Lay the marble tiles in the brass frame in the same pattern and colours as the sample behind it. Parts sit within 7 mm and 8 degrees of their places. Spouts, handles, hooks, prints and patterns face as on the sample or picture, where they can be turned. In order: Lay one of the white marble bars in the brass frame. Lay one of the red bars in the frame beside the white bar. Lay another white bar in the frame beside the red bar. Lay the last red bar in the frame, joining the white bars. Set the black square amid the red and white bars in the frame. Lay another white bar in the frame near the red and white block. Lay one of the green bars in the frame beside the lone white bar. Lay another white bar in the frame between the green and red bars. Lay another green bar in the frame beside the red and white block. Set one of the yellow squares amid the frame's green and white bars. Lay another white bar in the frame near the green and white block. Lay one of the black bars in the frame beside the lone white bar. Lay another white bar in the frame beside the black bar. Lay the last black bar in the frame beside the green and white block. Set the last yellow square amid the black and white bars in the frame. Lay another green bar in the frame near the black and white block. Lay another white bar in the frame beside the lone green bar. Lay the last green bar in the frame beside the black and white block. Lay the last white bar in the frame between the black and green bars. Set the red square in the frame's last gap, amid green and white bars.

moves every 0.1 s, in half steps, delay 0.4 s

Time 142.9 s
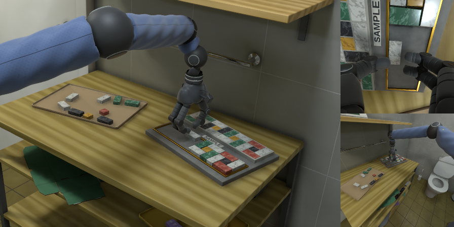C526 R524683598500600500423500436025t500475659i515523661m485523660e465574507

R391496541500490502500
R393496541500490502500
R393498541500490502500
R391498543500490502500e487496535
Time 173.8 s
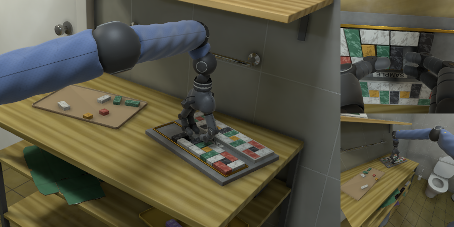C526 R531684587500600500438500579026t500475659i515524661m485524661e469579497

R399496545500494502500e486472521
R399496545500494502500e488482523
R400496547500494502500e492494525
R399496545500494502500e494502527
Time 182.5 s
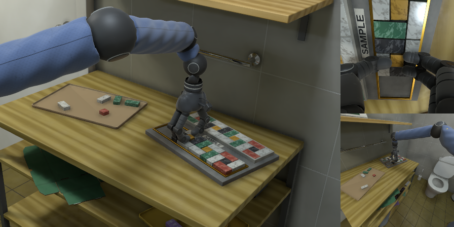C526 R525687589500600500421500439020t500478659i515520661m485520660e467572498

hold
hold
hold
R496488500
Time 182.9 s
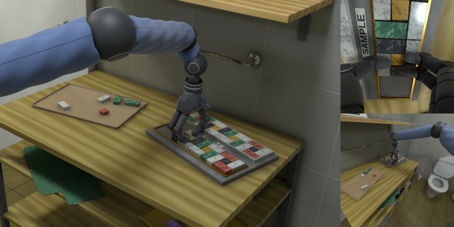C526 R525687589500600500421500438024t500475659i515522661m485522660e467572498

R496480500
R489472509500498500500
R482470522500492500500
R467474543500488500500
R455480560500484500500
R442488577500480500500
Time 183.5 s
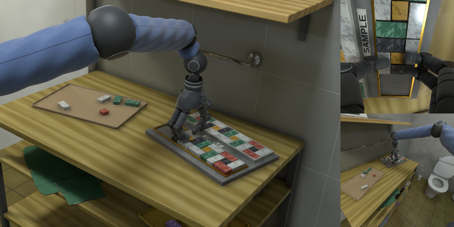C526 R524685590500600500421500438026t500475659i515524661m485523661e466571498

R435494588500480498500
R433498592500480498500e470502579
R431496592500480500500e467502581
R431494592502480500500e467506581
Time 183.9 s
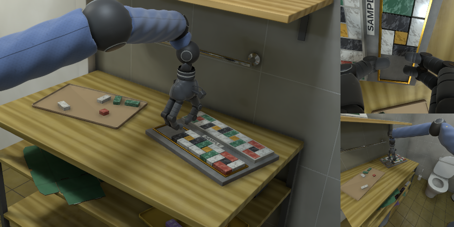C526 R517680600500600500428500430026t500475659i515524661m485523661e464568504

R431496592502480500500
R433496592502478500500
R433496592500480500500
R431496592500480500500
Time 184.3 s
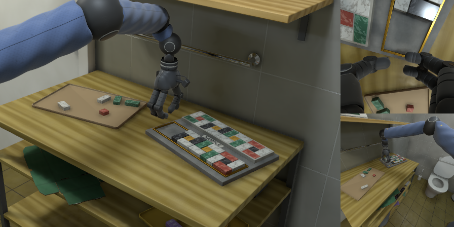C526 R503680620500600500439500420026t500475659i515524661m485523661e457567519

R431498592502480500500
R437506586502480500500
R444518577500480500500
R451524564500482500500
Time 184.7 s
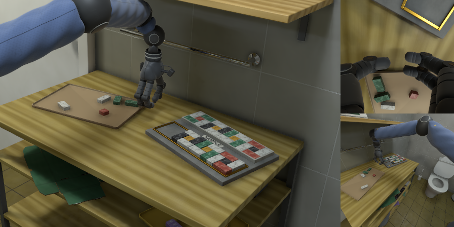C526 R490680638500600500451500413026t500475659i515524661m485523661e449568536

R462520549502484498500e472542549
R474516530502488498500
R485512517502494500500
R493504507
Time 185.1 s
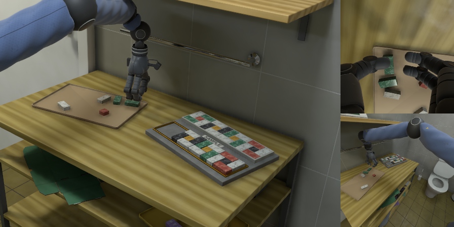C526 R477682656499600500465499406026t500475659i515524661m485523661e437572554

R496500500
hold
R498496498500498500500
hold
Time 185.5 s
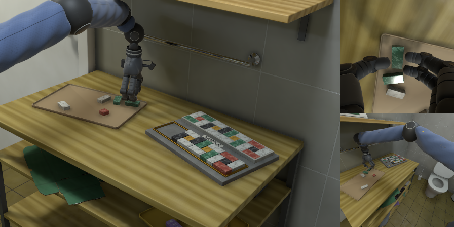C526 R471687665500600500473500404026t500475659i515524661m485523661e433577560

hold
hold
hold
R498498498
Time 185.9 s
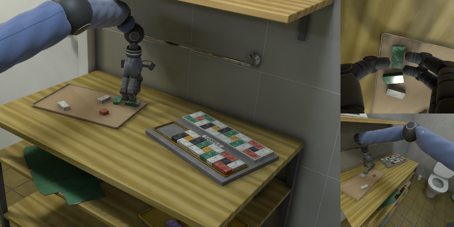C526 R471687665500600500474500403026t500475659i515524661m485523661e433577561

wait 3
R494506499
R492514497
R494518497
R496516498
R496510500
R496504500
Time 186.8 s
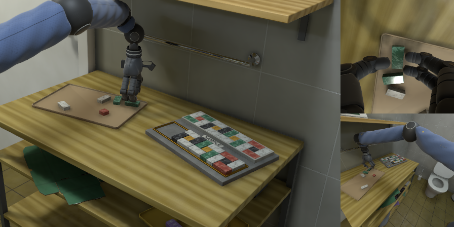C526 R471688665500600500474500403026t500475659i515524661m485523661e433577560

R496500498
hold
hold
Rt500506500i500495500m500495500
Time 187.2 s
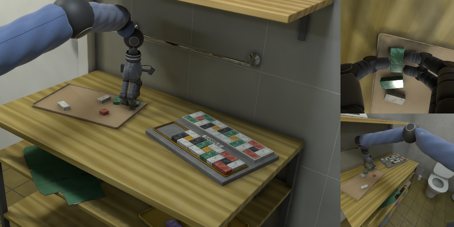C526 R471692664500600500474500403026t500475659i515524661m485523661e434580560

Ri500494500
Rt500506500m500494500
Rt500500499i500499499m500499499
Rt500502498i500498498m500498498
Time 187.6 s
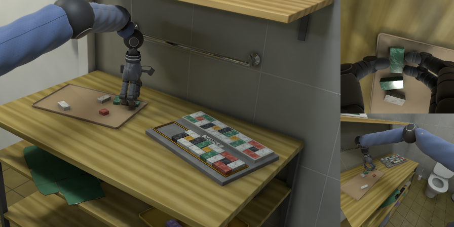C526 R471692664500600500474500403026t500475659i515524661m485523661e434580560

Rt500503497i500497498m500497498
hold
hold
R498496500
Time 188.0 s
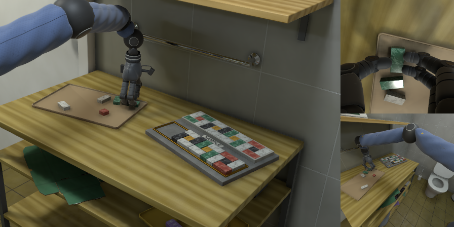C526 R470692664500600500474500403020t500478660i515520661m485520661e434580560

R498492500
R496488498
R496484498
R498480498
R498476498
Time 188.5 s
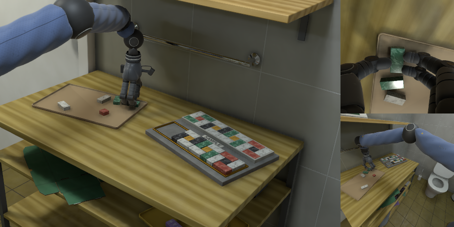C526 R471692664500600500474500403020t500478659i515520660m485520660e434580560

R501472492500504500500
R504472482500508500500
R513474467500512500500
R522476452500518500500
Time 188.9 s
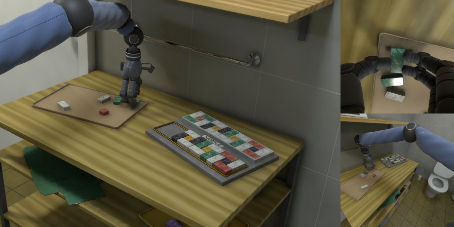C526 R471689664500600500474500403020t500478659i515520660m485520660e434578560

R533478437498522500500
R536480425498522500500
R539484416500524500500
R543486412500524500500
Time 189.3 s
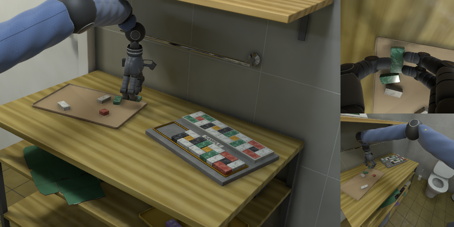C526 R473684659500600501467501405020t500478659i515520660m485520660e436575556

R545492410498524500500
R545496412498524500500
R545498412498524502500e536502431
R543496412498524502500
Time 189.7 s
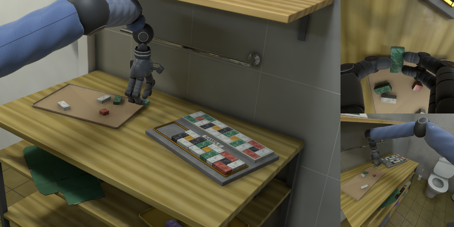C526 R482681643500600501451501413020t500478659i515520660m485520660e447571540

R539496416500522500500
R536498425500522500500
R531502437498522500500
R522506454498518500500
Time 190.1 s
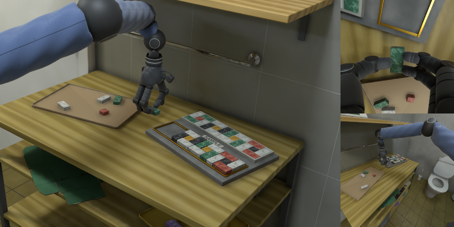C526 R493680623500600500436500423020t500478659i515520660m485520660e457569523

R514510471498512500500
R506508481498508500500
R501504492
hold
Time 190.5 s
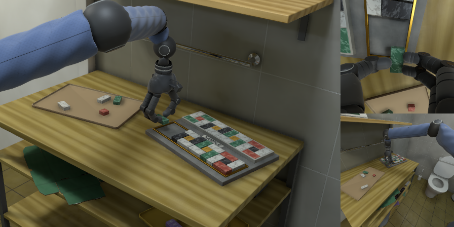C526 R500681608500600500425500434020t500478659i515520660m485520660e463570508

R496496500500500498500
R496496500
hold
hold
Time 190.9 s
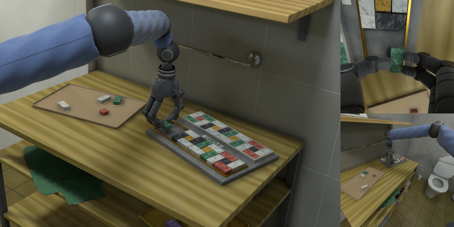C526 R503683605499600499421499438020t500478659i515520660m485520660e465572504

hold
hold
R496496502
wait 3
R498504498
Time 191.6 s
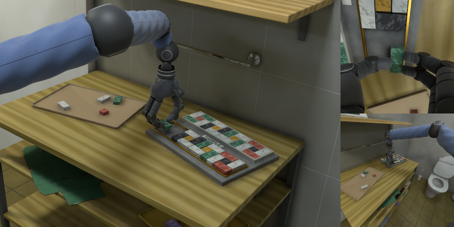C526 R503683605500600499421500438020t500478659i515520660m485520660e465572504

R498512498
R498516498
R498514498
R498510498
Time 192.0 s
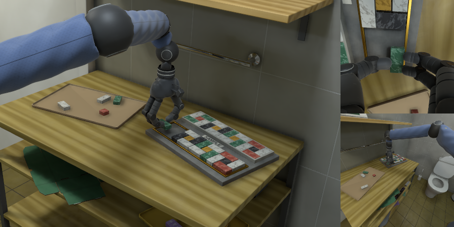C526 R502683605500600499421500438020t500478659i515520660m485520660e465572505

R498506500i500499499m500498499
R498502500t500501500i500499500m500499500
Rt500499500i500501500m500501500
Rt500497500i500502500m500502500
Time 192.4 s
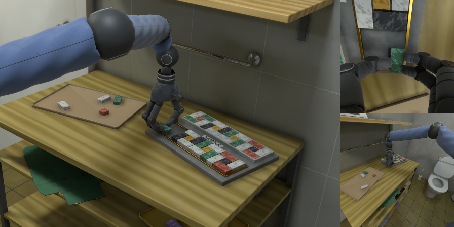C526 R503687605500600499421500438020t500478659i515520660m485520660e465574505

Ri500503500m500503500
Rm500503500
hold
hold
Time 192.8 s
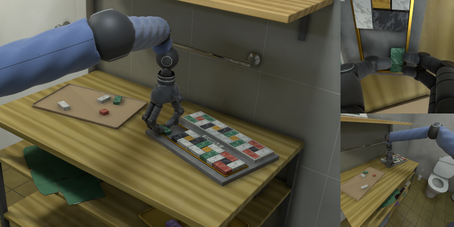C526 R503688605500600499421500438020t500477659i515520660m485520660e466575505

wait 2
R496488498
R496480500e495492508
R491472509502506500500
R481468518500512500500
R468468531500522500500
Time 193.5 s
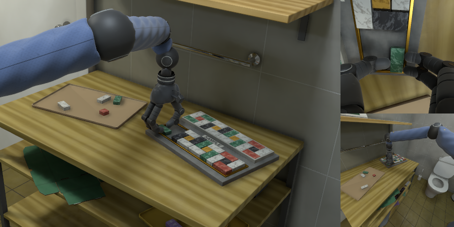C526 R503688605500600499421500438026t500475659i515523660m485524661e466575505

R454472548500528500500
R443482561500532500500
R434490570500536500500e475498564
R432496574500536500500e466488575
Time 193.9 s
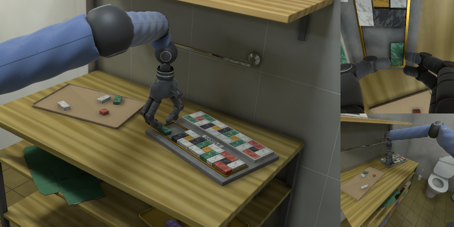C526 R501684607500600500419500442026t500475659i515523660m485524661e465572505

R432494574500536500500e470502571
R432496572500536500500e474516568
R432498570500536500500e468508569
R432498572500534500500e458496572
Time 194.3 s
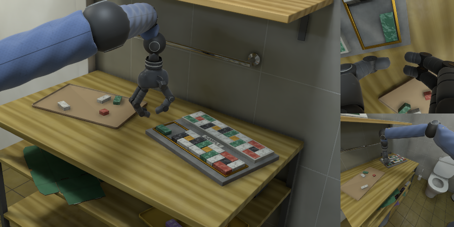C526 R490680619500600500407500463026t500475659i515523660m485524661e461571515

R430496574500534500500e460508570
R432496572500536500500e464522569
R432498572500536500500e456512570
R434498572502536500500e450502570
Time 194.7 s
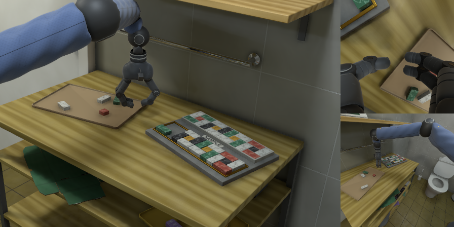C526 R475680635500600500401500490026t500475659i515523660m485524661e454570529

R432496572502536500500e450512570
R435506566500534500500
R441518561500534500500e455532564
R454526550500532498500e456522554
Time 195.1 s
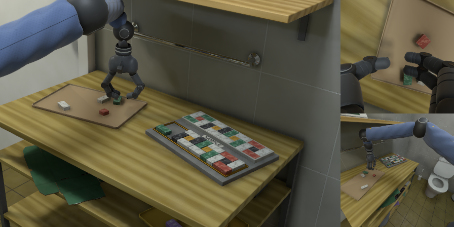C526 R461680651500600499401500516026t500475659i515523660m485524661e445571544

R463520539502528498500e467522543
R474516524502520500500e482524528
R485512513502512500500
R490506505
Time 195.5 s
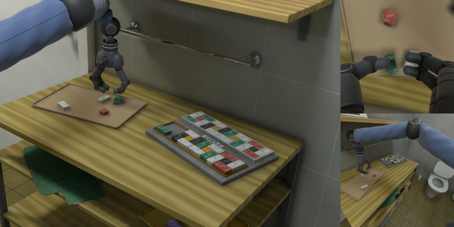C526 R447682665499600499409500542026t500475659i515523660m485524661e434574558

hold
R498496498500500500500
hold
R498498500
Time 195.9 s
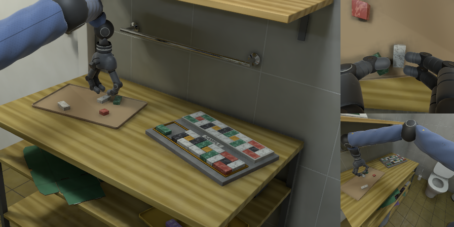C526 R442687672500600500417500556026t500475659i515523660m485524661e430576563

R496506500
R496512500
R498516500
R498514500
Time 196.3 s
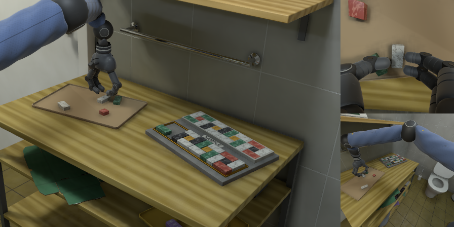C526 R441687672500600500417500556026t500475659i515523660m485524661e430577564

R496510498
R496506498
hold
hold
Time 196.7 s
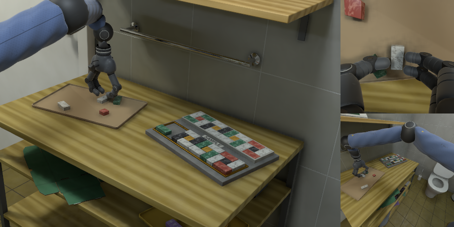C526 R441689672500600500417500556026t500475659i515523660m485524661e430578564

Rt500506500i500495500m500495500
hold
Rt500506500i500495500m500494500
Rt500499499i500499499m500499499
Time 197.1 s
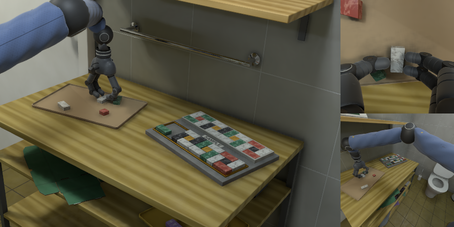C526 R441692672500600500417500556026t500475659i515523660m485524661e430580564

Rt500501498i500498498m500498498
Rt500503498i500497498m500497498
Rt500503498
hold
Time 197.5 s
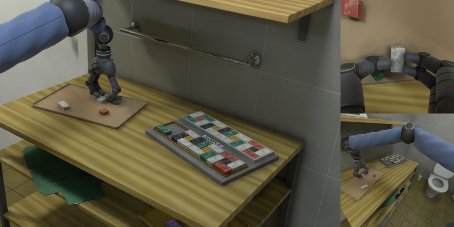C526 R441692672500600500417500556020t500478660i515521661m485521661e430580564

hold
hold
hold
R498498498
hold
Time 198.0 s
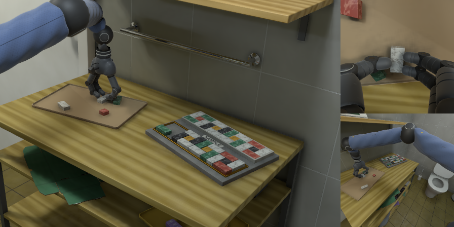C526 R441692672500600500417500556020t500478659i515520660m485520660e430580564

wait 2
R498494498
R498492498
R498488500
R496484500
R496480500
R498476498
R505472492
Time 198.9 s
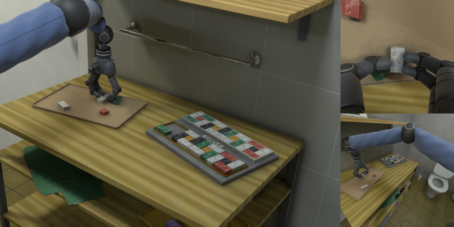C526 R441691672500600500417500556020t500478659i515520660m485520660e430579564

R515472485500502500500
R528474474500506500500
R541476460500508500500
R558478447500508500500e533490461
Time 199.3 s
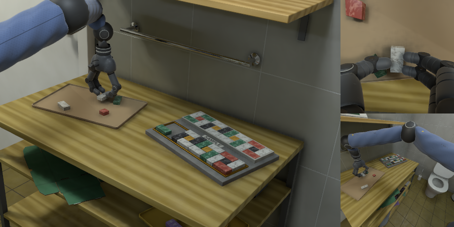C526 R441689672500600500417500556020t500478659i515520660m485520660e430578564

R569482438500510500500e536490455
R579484431498510500500
R582490427498510500500
R584494427500510500500
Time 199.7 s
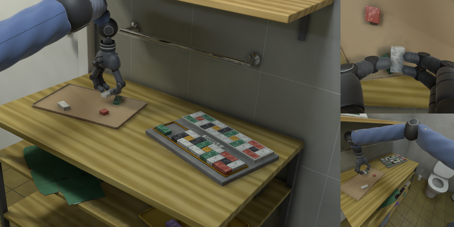C526 R448683666500600500419500559020t500478659i515520660m485520660e434574558

R584496427500510500500
R582496427500510500500e534502449
R582496427498510500500
R582494425498510498500
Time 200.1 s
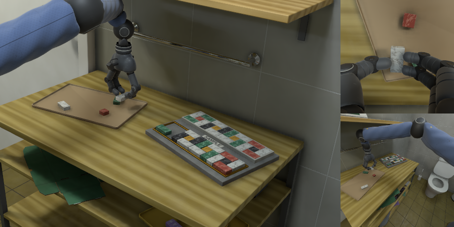C526 R465680652500600500424500565020t500478659i515520660m485520660e444572545

R582496427500510498500
R579498431500510500500
R571498436500510500500e519510468
R556502449498508498500e512510479
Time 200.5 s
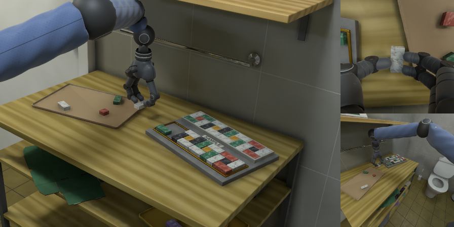C526 R484680636499600500429500571020t500478659i515520660m485520660e453571532

R541504462498508498500e509514487
R526510474e506516498
R515510485500504498500
R505504494
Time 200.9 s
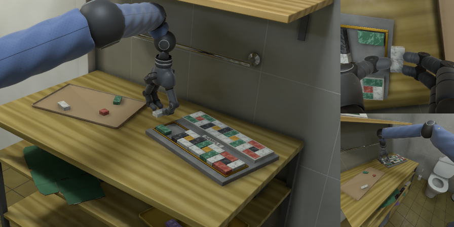C526 R502681621499600500435499576020t500478659i515520660m485520660e459573521

R498498498500500500500
hold
hold
hold
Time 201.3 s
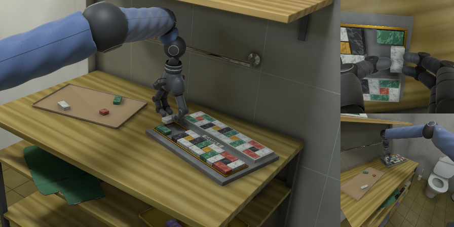C526 R508682616500600500438500578020t500478659i515520660m485520660e461574517

hold
R498504500
R498514500
R498518500
R498516500
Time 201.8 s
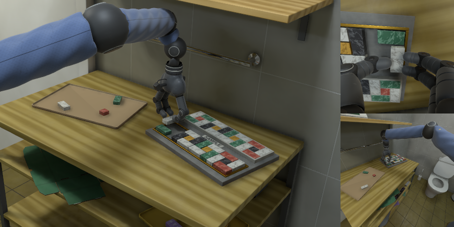C526 R509683615500600500438500578020t500478659i515520660m485520660e461574517

R498512500
R496508498t500502499i500498499m500498499
Rt500501500i500499500m500499500
Rt500499500i500501500m500501500
